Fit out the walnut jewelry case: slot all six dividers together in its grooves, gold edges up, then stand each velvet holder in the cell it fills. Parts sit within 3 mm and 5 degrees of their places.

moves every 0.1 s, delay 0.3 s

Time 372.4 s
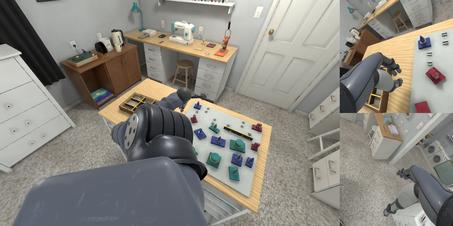C545 R616559224500600500598500519096t515488623i521606624m504606625r487607622l472604602e590533141 L521643400498600501499501400014t515468624i524439625m506439625r490460566l479461560e454608329 E579546

L556500478499516499500
L557500478499514499500e532501517
L557499478500513499500
L556499478500511499500
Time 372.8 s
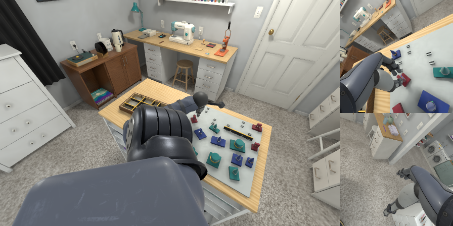C545 R616559224500600500598500519096t515488623i521606624m504606625r487607622l472604602e590533141 L546643390499600501474501403014t515468624i524439625m506439625r490459566l479461560e464609335 E579546

L556500477499510499500
L556503477499509500500
L555507478500507500500
L551512480500505499500
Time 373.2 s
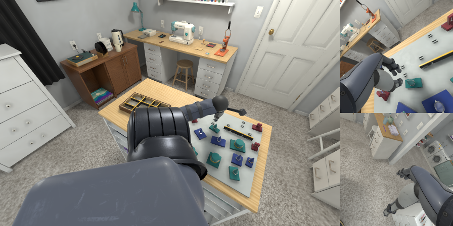C545 R616558224500600500598500519096t515488623i521606624m504606625r487607622l472604602e590533141 L571643380499600501456500410014t515468624i524439625m506439625r490459566l479461560e480610341 E579546

L544517482499503499500
L530519487500502499500
L516517493500501499500
L506510497
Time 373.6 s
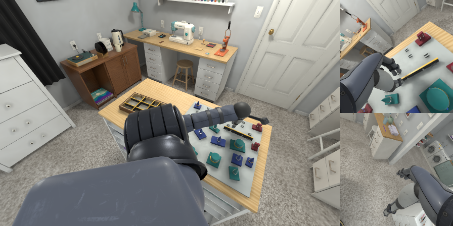C545 R616558224500600500598500519096t515488623i521606624m504606625r487607622l472604602e590533141 L594647371499600500448500415014t515468624i524439625m506439625r490459566l479461560e500613340 E579546

hold
L499501500
hold
hold
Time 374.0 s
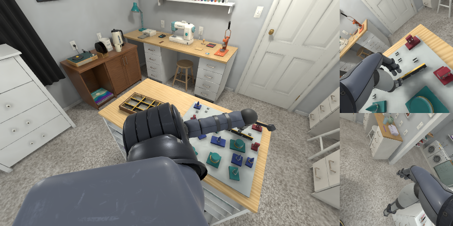C545 R616558224500600500598500520096t515488623i521606624m504606625r487607622l472604602e590533141 L601653368500600500447500415014t515468624i524439625m506439625r490459566l479461560e508615336 E579546

hold
L500506500
L500512500
L500513500
L500510500
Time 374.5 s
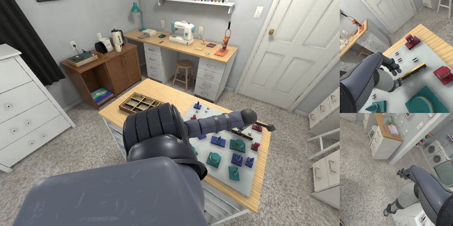C545 R616558224500600500598500520096t515488623i521606624m504606625r487607622l472604602e590533141 L601653368500600500447500415014t515468624i524439625m506439625r490459566l479461560e508615336 E579546

L500506500
hold
hold
hold
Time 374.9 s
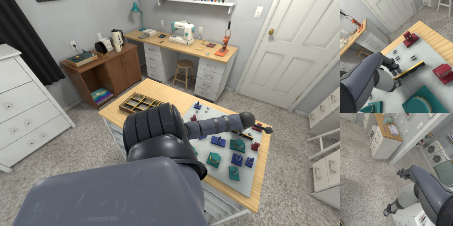C545 R616558224500600500598500519096t515488623i521606624m504606625r487607622l472604602e590533141 L601658368500600500447500415014t515468624i524439625m506439625r490459566l479461560e508616335 E579546

Lt500496500i500504500m500505500
hold
Lt500496500i500505500m500505500
Lt500496500i500505500m500505500
Lt500496500i500505500m500505500
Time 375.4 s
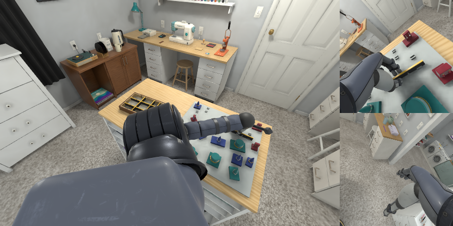C545 R616558224500600500598500519096t515488623i521606624m504606625r487607622l472604602e590533141 L601659368500600500447500415010t515466624i524441625m506441625r490459566l479461560e508616334 E579546

Lt500496500i499505500m500505500
Lt500498499i499501499m500501499
Lt500494498i499502499m500502498r500500497l500500498
Li499501499
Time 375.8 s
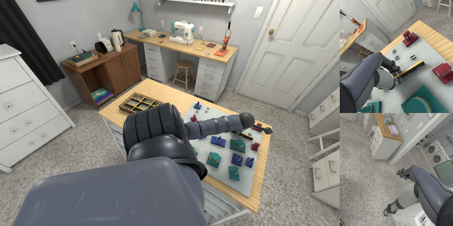C545 R616558224500600500598500519096t515488623i521606624m504606625r487607622l472604602e590533141 L601658368500600500447500415002t515463625i524446626m506446626r490459566l479461560e508616334 E579546

Lt501493498i499503499m500504498r500500497l500500497
Li499504499r500500497
Lr500500497l501500498
Lm500504499l501499498
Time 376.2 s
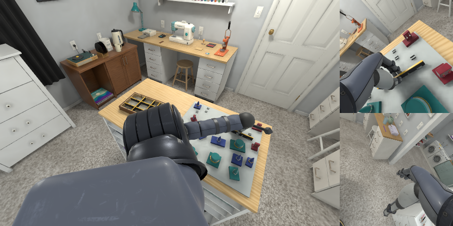C545 R616558224500600500598500520096t515488623i521606624m504606625r487607622l472604602e590533141 L601659368500600500447500415001t515462624i523446625m506446625r490460563l479461557e508616334 E579546

L500495500
L499487500r500499498l500499498
L491477504
L478471509500499500500
L464472515500497500500e469490517
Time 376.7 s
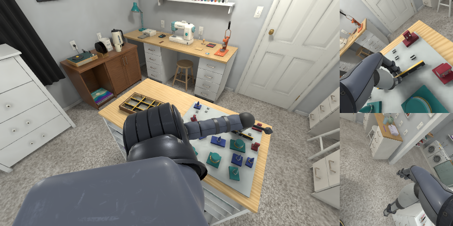C545 R616558224500600500598500520096t515488623i521606624m504606625r487607622l472604602e590533141 L601658368500600500447500415000t515462624i524447626m507447626r490460561l479460555e508616335 E579546

L453477519500496500500
L447483521500495501500
L446489522500493501500
L446493522500491500500
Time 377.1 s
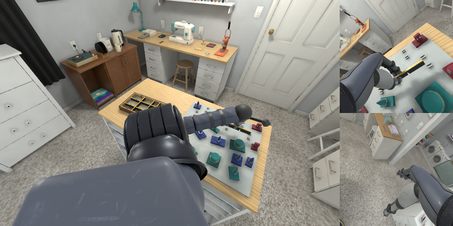C545 R616558224500600500598500520096t515488623i521606624m504606625r487607622l472604602e590533142 L592647372500600500449500414000t515462624i524447626m507447626r490459559l479459554e500613340 E579546

L445496522499490500500
L445498522500489501500
L445500522500488501500
L444500522500487501500
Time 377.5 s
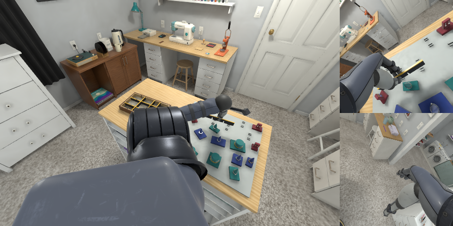C545 R616558224500600500598500520096t515488623i521606624m504606625r487607622l472604602e590533141 L569641381500600500458500409000t515462624i524447626m507447626r490459559l479459554e480609342 E579546

L444500522500486500500
L445500522500485500500e474497485
L445501522500484501500e478496486
L445501522500482501500e482498487
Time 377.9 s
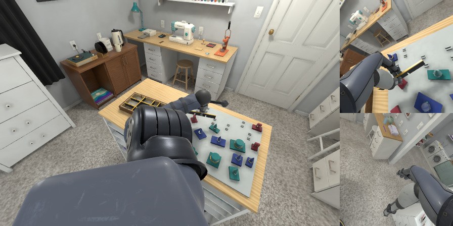C545 R616558224500600500598500520096t515488623i521606624m504606625r487607622l472604602e590533141 L544641391500600500474500403000t515462624i524447626m507447626r490459559l479459554e464607337 E579546

L445501522500482501500e485499488
L445500522500482501500e488499489
L445500522501481500500e491499491
L445500522501480500500e493499494
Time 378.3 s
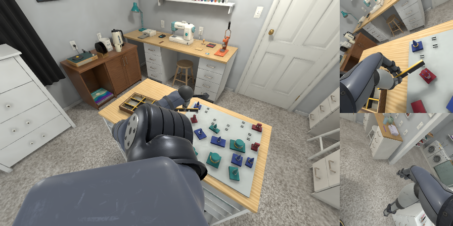C545 R616559224500600500598500520096t515488623i521606624m504606625r487607622l472604602e590533141 L520641401501600499499499400000t515462624i524447626m507447626r490459559l479459554e454607330 E579546

L445500522500479501500e496498498
L445500522500479501500e498497502
L446500523500479501500e499496504
L445500522500479501500e500495508
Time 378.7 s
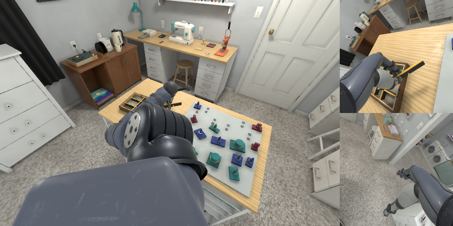C545 R616559224500600500598500520096t515488623i521606624m504606625r487607622l472604602e590533141 L496641410501600500527500404000t515462624i524447626m507447626r490459559l479459554e449606326 E579546

L445499522500478501500e502493510
L445500522501478500500e504492514
L446501523501478500500e505490517
L448505521500479501500e507488520
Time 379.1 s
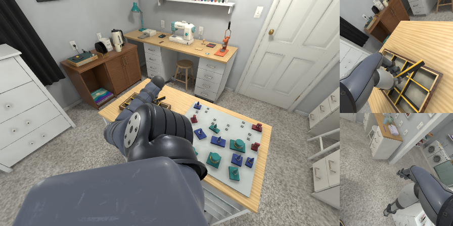C545 R616559224500600500598500520096t515488623i521606624m504606625r487607622l472604602e590533141 L471641420500600499556499417000t515462624i524447626m507447626r490459559l479459554e449604327 E579546

L453510520500481501500e509487522
L463514516501485501500
L477515510501490501500
L489512505501495501500
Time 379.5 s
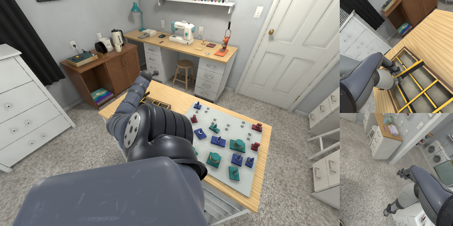C545 R616559224500600500598500520096t515488623i521606624m504606625r487607622l472604602e590533141 L447642429501600499580499440000t515462624i524447626m507447626r490459559l479459554e451600335 E579546

hold
hold
hold
hold
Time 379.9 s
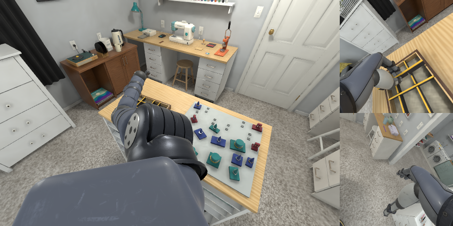C545 R616558224500600500598500520096t515488623i521606624m504606625r487607622l472604602e590533141 L436648433501600500589499454000t515462624i524447626m507447626r490459559l479459554e455597341 E579546

L500501500501501503500
L501502499502502505500
L501505499
L500508499500501501500
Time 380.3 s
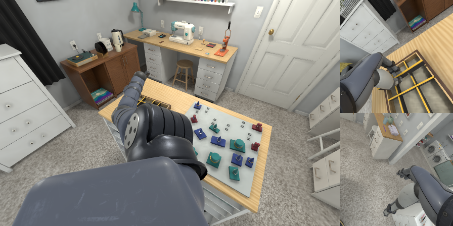C545 R616558224500600500598500519096t515488623i521606624m504606625r487607622l472604602e590533141 L436648434500600500589500454000t515462624i524447626m507447626r490459559l479459554e455597341 E579546

L500506500t499494498i500503499m499504498
hold
L500500500
hold
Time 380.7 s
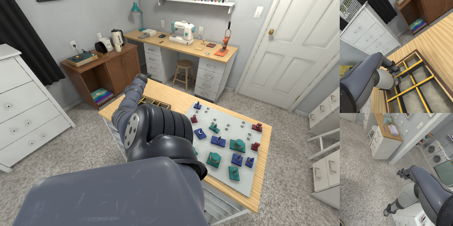C545 R616558224500600500598500520096t515488623i521606624m504606625r487607622l472604602e590533141 L436650434495600502588505452000t515462624i524447626m507447626r490459559l479459554e455598340 E579546

hold
hold
L500501500500499500500
L500501500501498500500
L500502500
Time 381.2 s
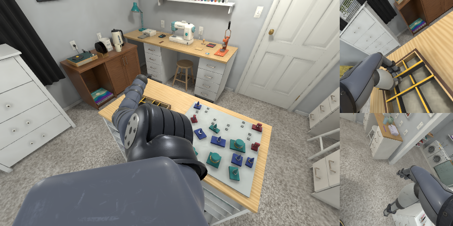C545 R616558224500600500598500520096t515488623i521606624m504606625r487607622l472604602e590533141 L436651434496600502588505452000t515462624i524447626m506447626r490459559l479459554e455598340 E579546

hold
L500502499
L500503500
L500504500
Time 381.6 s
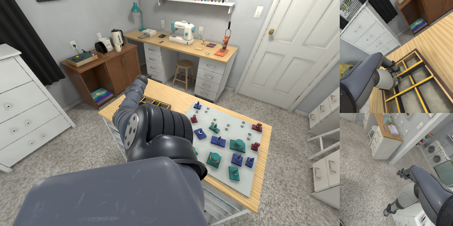C545 R616558224500600500598500520096t515488623i521606624m504606625r487607622l472604602e590533141 L436652434496600502588505454000t515462624i524447626m506447626r490459559l479459554e455599340 E579546

L500504500
hold
hold
Lt501493498i499502499
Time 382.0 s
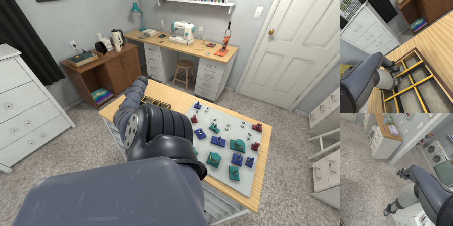C545 R616558224500600500598500519096t515488623i521606624m504606625r487607622l472604602e590533141 L436653434495600502588505454000t515462624i524447626m506447626r490459559l479459554e456599340 E579546

hold
L500500500
L500502500
L499505500499500499500
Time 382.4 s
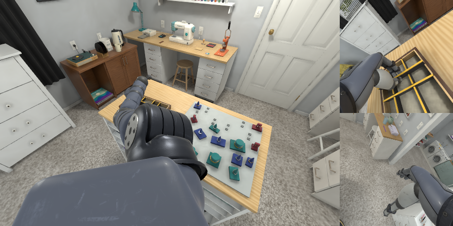C545 R616558224500600500598500519096t515488623i521606624m504606625r487607622l472604602e590533141 L436654434495600502588505454000t515462624i524447626m506447626r490459559l479459554e456599340 E579546

L499506500
L500505500
L500505500
L500505500
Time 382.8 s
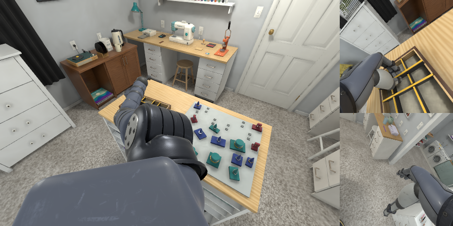C545 R616558224500600500598500520096t515488623i521606624m504606625r487607622l472604602e590533141 L435655434496600502588504454000t515462624i524447625m506447626r490459559l479459554e456599340 E579546

L500505500
L500505500
L500504500
hold
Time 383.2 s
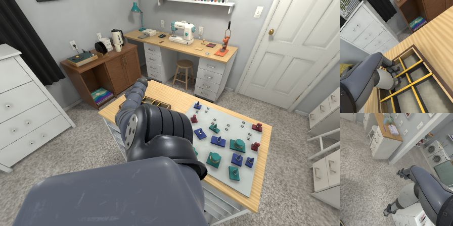C545 R616558224500600500598500520096t515488623i521606624m504606625r487607622l472604602e590533141 L436658434496600502589504454000t515462624i524447625m506447626r490459559l479459554e457599340 E579546

L500501499
hold
hold
Lt500495499m500503499
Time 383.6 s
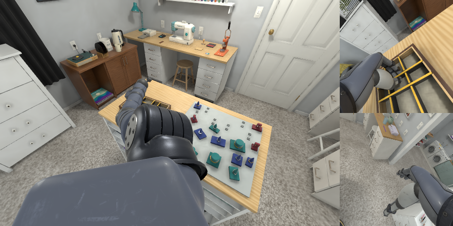C545 R616558224500600500598500519096t515488623i521606624m504606625r487607622l472604602e590533142 L436659434496600502588504454000t515462624i524447625m506447626r490459559l479459554e458600341 E579546

L500500500t500498500i500501500m500501500
Lt500501500i500499500m500499500
L500498500t500502500i500498500m500498500
L502491500500501500500t500503500i500496500m500497500
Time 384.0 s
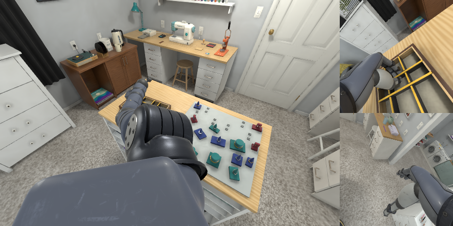C545 R616558224500600500598500519096t515488623i521606624m504606625r487607622l472604602e590533141 L436659434496600502588504454000t515462624i524447625m506447626r490459559l479459554e458600341 E579546

L507482500500503500500t500504500i500495500m500496500
L521476498500508500500t500507500i500491500m500490500r500500502l500501502
L536473497500514500500r500501505l500502503
L547477497500520500500e491503490
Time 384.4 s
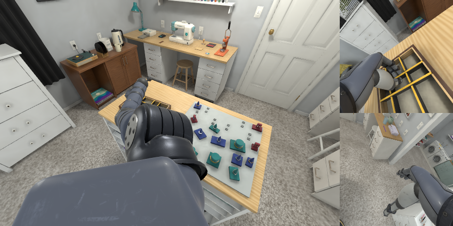C545 R616558224500600500598500520096t515488623i521606624m504606625r487607622l472604602e590533141 L436656433496600502588504453006t515465625i524444626m506444626r490459559l479459554e457600340 E579546

L552483496499523499500i500498500r500501504l501501503e493502492
L553488496499525499500e496502494
L552492497499526499500m500500499r500500502e497501496
L550496497499526499500l500500501e498500498
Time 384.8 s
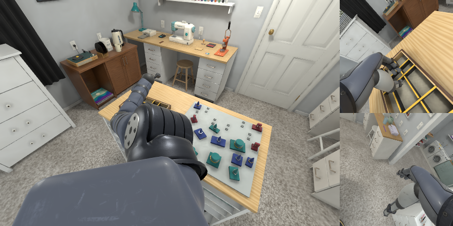C545 R616558224500600500598500519096t515488623i521606624m504606625r487607622l472604602e590533142 L453646433496600503574504433020t515471625i524436625m506435626r490460564l478461557e453601336 E579546

L549497497500526499500l500500501e500499500
L549498497500526499500e501498502
L548500497499526499500e502497505
L547500497499526499500e503496507
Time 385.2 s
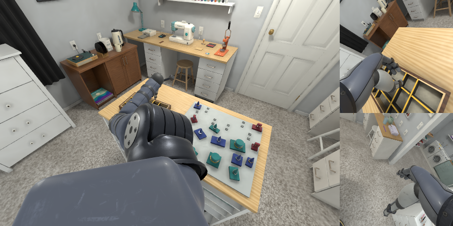C545 R616558224500600500598500520096t515488623i521606624m504606625r487607622l472604602e590533141 L475643431498600502544503410021t515471625i524435625m506435625r490460566l479461559e452601334 E579546

L546500497499525499500e504494509
L547500497500525499500
L548500497500526500500
L549499497499526500500
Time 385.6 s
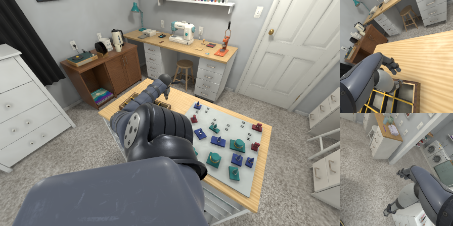C545 R616559224500600500598500519096t515488623i521606624m504606625r487607622l472604602e590533141 L496643430499600502506502400021t515471625i524435625m506435625r490460566l479461559e453600336 E579546

L549499497499525499500
L551500497499525499500
L553500497500525500500
L553500497500524500500
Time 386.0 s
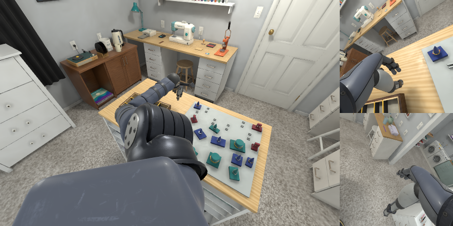C545 R616559224500600500598500519096t515488623i521606624m504606625r487607622l472604602e590533141 L518643429500600501467501406021t515471625i524435625m506435625r490460566l479461559e457597343 E579546

L549501497499521499500
L536504498500515499500
L522507499500509500500
L509506499
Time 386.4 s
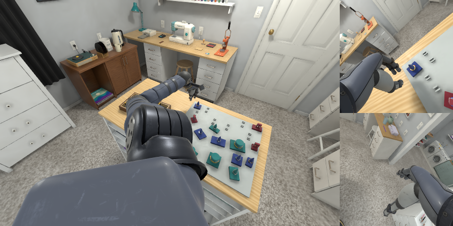C545 R616559224500600500598500519096t515488623i521606624m504606625r487607622l472604602e590533141 L541643427499600500435500424021t515471625i524435625m506435625r490460566l479461559e467592351 E579546

hold
hold
L500499500
L501501500
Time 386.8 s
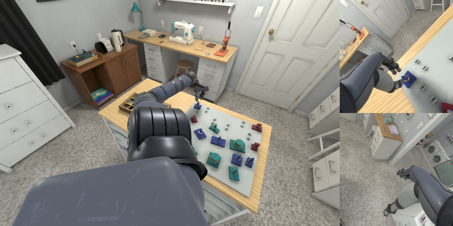C545 R616559224500600500598500520096t515488623i521606624m504606625r487607622l472604602e590533141 L549645427499600500427499432021t515471625i524435625m506435625r490460566l479461559e475591355 E579546

L501506499
L501511499500500499500
L501515499
L501517500
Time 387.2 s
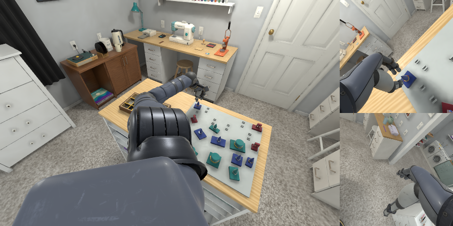C545 R616559224500600500598500519096t515488623i521606624m504606625r487607622l472604602e590533141 L549646427500600500427500432021t515471625i524435625m506435625r490460566l479461559e475591355 E579546

L501515500
L500511500
L500506499
hold
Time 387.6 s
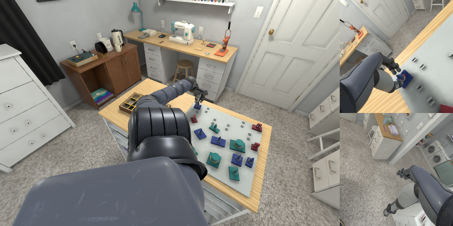C545 R616559224500600500598500519096t515488623i521606624m504606625r487607622l472604602e590533141 L550652427501600500427500432021t515471625i524435625m506435625r490460566l479461559e477594354 E579546

hold
L499499500500501500500t500495500i500504500m500503500
Lt500494500i500505500m500504500
L499499501t500494500i500505500m500504500
Lt500494500i500506500m500504500
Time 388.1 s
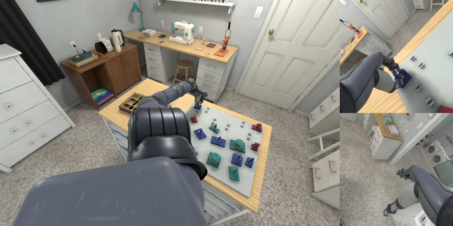C545 R616559224500600500598500520096t515488623i521606624m504606625r487607622l472604602e590533141 L550655426501600500427500432021t515471625i524435625m506435625r490460566l479461559e478595353 E579546

Lt500496500i500506500m500504500
Lt500498499i500501499m501500500
Lt501493498i499502499m500502499r500500499l500499500
Lt501488496i499503498m500503498r500500497l500499498
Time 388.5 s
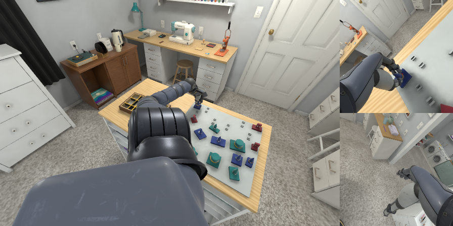C545 R616559224500600500598500520096t515488623i521606624m504606625r487607622l472604602e590533141 L549654427500600500426500432011t515466625i524440626m506439625r490460566l479461559e477595353 E579546

Lt501487496i498506498m499505498l501500497
Lr500500497l501500497
Li499507498m500507497r500500497l501499498
Li499507498l500500498
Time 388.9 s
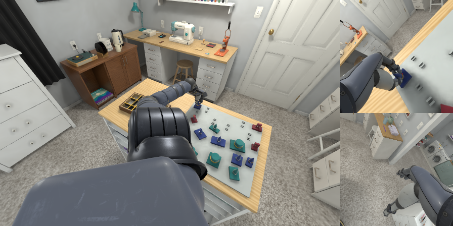C545 R616559224500600500598500520096t515488623i521606624m504606625r487607622l472604602e590533141 L549654427500600500426500432009t515464625i524441626m506439625r490460565l479461559e477595353 E579546

Lr500500497l500500498
hold
Lt502488496r500500497l500499498
L499499500e498496502
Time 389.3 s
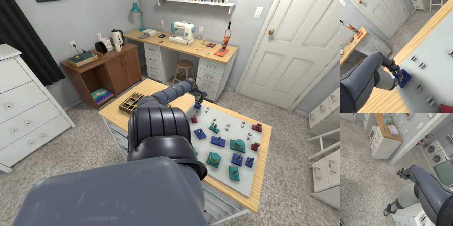C545 R616559224500600500598500519096t515488623i521606624m504606625r487607622l472604602e590533141 L549654427500600500426500432008t515464624i524442625m506439625r491460561l479460555e477595353 E579546

L497492500500499500500
L493484500500496500500r499499499l500499498
L479480500500490500500
L466480501500483500500
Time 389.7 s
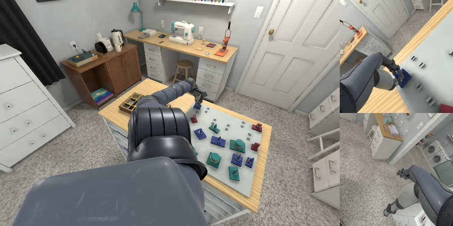C545 R616559224500600500598500520096t515488623i521606624m504606625r487607622l472604602e590533141 L549654427500600500426500432008t515464624i524442625m506439625r491460558l479460553e477594354 E579546

L459485501500478500500r500499499l500499499
L457491501500475500500
L459495502500475500500
L461497502499475500500r500498499
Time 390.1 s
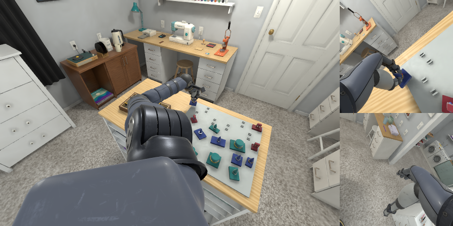C545 R616559224500600500598500520096t515488623i521606624m504606625r487607622l472604602e590533141 L539646427501600500441501420008t515464624i524442625m506439625r490459557l478459551e468592352 E579546

L462499501499474501500
L462501501500474501500
L463501501500475501500
L462501501500475501500
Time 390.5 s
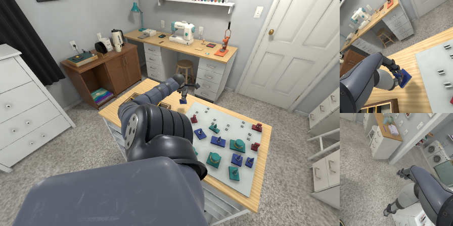C545 R616559224500600500598500519096t515488623i521606624m504606625r487607622l472604602e590533141 L521643428501600500475500403008t515464624i524442625m506439625r490458556l478458551e460596345 E579546

L463500501500475500500
L462500501500475500500
L461501501499475501500e498503496
L460501502499475501500e498501498
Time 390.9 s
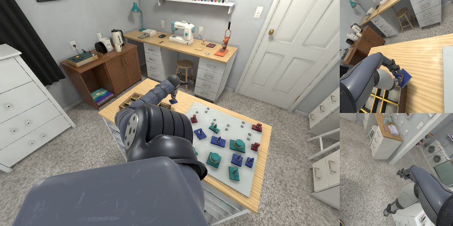C545 R616559224500600500598500519096t515488623i521606624m504606625r487607622l472604602e590533141 L504644428501600501513501401008t515464624i524442625m506439625r490457556l478458550e457600340 E579546

L460501502500476500500e498501498
L462502501500479500500
L470505500500485501500
L480507500500490501500
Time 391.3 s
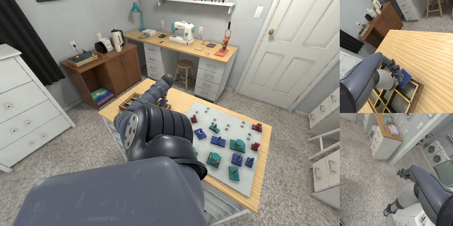C545 R616558224500600500598500519096t515488623i521606624m504606625r487607622l472604602e590533141 L487643429501600500549500413008t515464624i524442625m506439625r490457556l478458550e456601338 E579546

L491505501
hold
L500500500
hold
